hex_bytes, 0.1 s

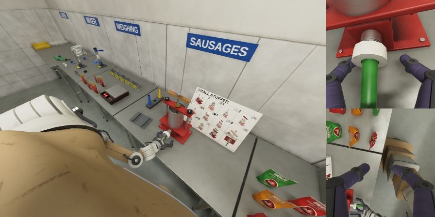R 411 325 -66, 0 100 -1, -52 -1 -85, 38, tips 0 -27 146, 0 27 147. L 29 685 395, 46 56 69, 74 17 -64, 70, tips 0 42 146, 0 -45 147. Base. Head 40 45. Camera 731, 0 71 70, 100 0 0

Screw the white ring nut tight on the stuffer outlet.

7F97FD7FF800800800B2E8008008008008008008848217A57F68048068C78008008008008137FA800800800800800
